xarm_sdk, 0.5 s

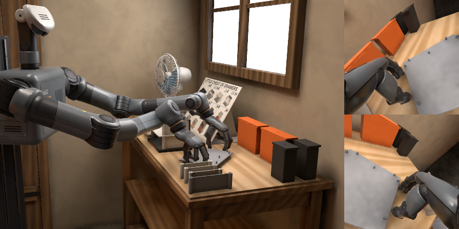R 642 71 783, 4 6 -100, 86 -51 1, 50, tips 17 13 124, 27 80 125, 6 80 124, -13 40 67. L 736 282 783, -2 -7 -100, -96 30 0, 50, tips 17 -13 124, 27 -80 124, 6 -81 125, -13 -40 67. Base. Camera 656 -1287 1262, -7 97 -21, 100 8 1
right.set_servo_cartesian([642.2, 71.0, 783.5, 179.7, -4.1, 59.5])
right.set_gripper_position(443)
right.move_thumb(16.9, 13.3, 123.6)
right.move_index(26.5, 79.8, 125.0)
right.move_middle(5.6, 80.0, 124.3)
right.move_ring(-13.1, 40.3, 66.9)
left.set_servo_cartesian([735.6, 282.1, 783.4, 179.8, -4.0, -107.2])
left.set_gripper_position(446)
left.move_thumb(16.9, -13.4, 123.5)
left.move_index(26.6, -79.7, 124.2)
left.move_middle(5.6, -80.7, 125.1)
left.move_ring(-13.1, -40.3, 66.7)
base.move(0.0, 0.0, 0.0)

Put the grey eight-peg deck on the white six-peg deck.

right.set_servo_cartesian([644.0, 76.1, 775.4, 179.7, -4.2, 59.5])
right.move_thumb(17.2, 13.3, 123.6)
right.move_index(26.6, 80.1, 125.0)
right.move_middle(5.6, 80.2, 124.3)
right.move_ring(-13.1, 40.0, 67.3)
left.set_servo_cartesian([733.8, 276.7, 775.5, 179.9, -4.0, -107.2])
left.move_thumb(17.4, -13.3, 123.5)
left.move_index(26.5, -79.3, 124.2)
left.move_middle(5.6, -80.0, 124.6)
left.move_ring(-13.2, -40.2, 66.7)
